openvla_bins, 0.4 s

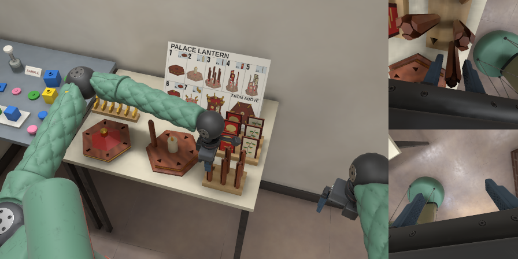R 379 224 964, 2 63 78, 87 38 -33, 110. L 54 117 1323, 2 63 77, -31 74 -60, 36. Base. Camera 1236, -2 -63 -78

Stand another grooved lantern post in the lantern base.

128 128 128 128 128 128 255 128 128 128 128 128 128 0 128 128 128
